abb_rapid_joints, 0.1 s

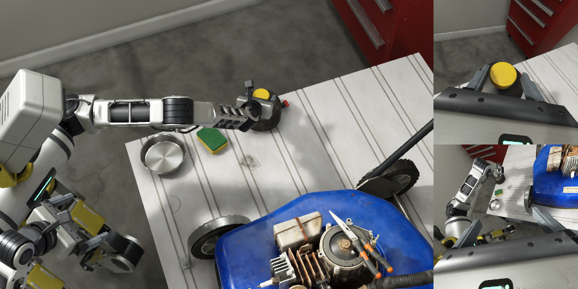R joints 97 40 -37 109 -60 89 21, 327 -69 550, 11 76 -64, 92 -32 -23, 110. L joints 99 20 146 68 -57 31 128, 403 684 125, -13 83 -54, 99 16 0, 68. Torso joints 258. Camera 966 -480 1823, -30 46 -83, 89 45 -7
T_ROB_R: MoveAbsJ [97.2,40.3,-37.3,109.2,-60.3,89.3,20.9], vmax, fine, tool0;
T_ROB_R: g_MoveTo 110.0;
T_ROB_L: MoveAbsJ [99.0,19.6,146.3,67.6,-57.3,30.6,128.2], vmax, fine, tool0;
T_ROB_L: g_MoveTo 67.6;
Set_torso [258.3];

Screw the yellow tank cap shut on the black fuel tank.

T_ROB_R: MoveAbsJ [96.9,40.4,-37.3,109.5,-60.4,89.1,20.9], vmax, fine, tool0;
T_ROB_L: MoveAbsJ [94.1,21.8,148.1,54.4,-40.6,44.2,117.6], vmax, fine, tool0;
Set_torso [260.2];
